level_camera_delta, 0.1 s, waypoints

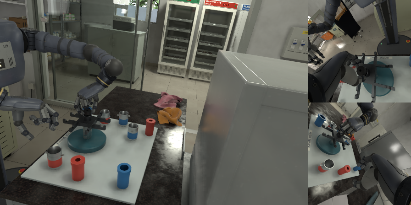R -296 371 535, 34 94 -2, 70 -24 67, 47, tips 15 16 124, 23 77 125, 6 77 125, -10 40 66, -21 40 59. L -235 423 795, 0 100 -1, 89 0 46, 29, tips 14 -23 125, 24 -67 125, 6 -67 125, -10 -42 56, -22 -42 51. Camera 599, 5 40 92, 99 -13 0

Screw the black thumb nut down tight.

R500500500500500500501t500500500i500500500m499500500r500500500l499500500 L500500500501471500513t501508499i500491500m500491500r500501502l500501502
